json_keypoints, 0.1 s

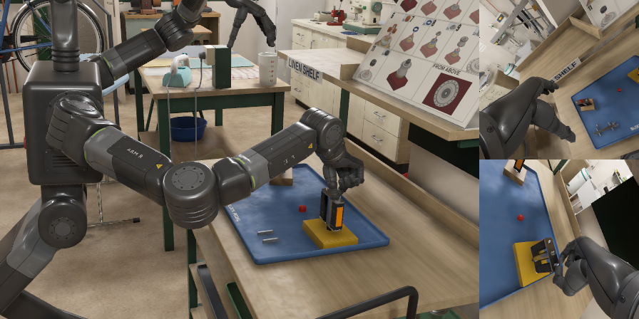R 599 -342 124, 12 -13 -98, 71 70 -1, 0, tips 17 37 106, 19 56 107, 6 43 75, -10 40 66, -21 39 60. L 496 48 426, 0 0 -100, -100 0 0, 96, tips 15 12 123, 21 -106 124, 4 -106 125, -13 -107 122, -28 -104 102. Base. Camera 82 -1329 638, 25 90 -36, 96 -27 1
{"right": {"points": [584.8, -325.9, 242.5, 591.6, -348.6, 124.4, 605.8, -334.6, 124.2], "thumb": [16.7, 36.7, 105.8], "index": [18.7, 56.2, 107.0], "middle": [6.5, 43.5, 74.5], "ring": [-9.8, 40.0, 66.2], "little": [-21.3, 39.0, 59.5]}, "left": {"points": [496.8, 47.5, 545.7, 438.4, 47.6, 425.9, 554.4, 47.7, 425.6], "thumb": [15.1, 12.0, 123.1], "index": [21.1, -105.7, 124.2], "middle": [4.0, -106.2, 125.3], "ring": [-12.5, -106.9, 121.5], "little": [-28.1, -104.4, 102.2]}, "base": [0.0, 0.0, 0.000]}

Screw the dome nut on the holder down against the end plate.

{"right": {"points": [591.1, -323.2, 237.1, 587.6, -346.8, 119.0, 606.7, -340.8, 119.0], "thumb": [17.7, 37.7, 106.8], "index": [18.2, 55.9, 107.9], "middle": [6.4, 43.7, 74.7], "ring": [-9.8, 40.1, 66.5], "little": [-20.7, 39.0, 59.4]}, "left": {"points": [497.6, 47.1, 545.6, 439.1, 47.2, 425.8, 555.1, 47.2, 425.4]}}
